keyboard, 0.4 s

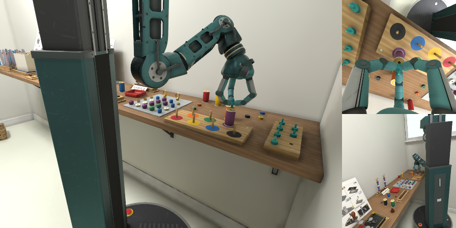R 209 191 593, 0 100 -2, -80 1 60, 12, tips 0 -15 136, 12 7 136, -12 7 136. Base. Camera 278, 1 36 93, 100 -3 0

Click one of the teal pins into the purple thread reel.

> f10 k1 x12 index -1 -1 -1
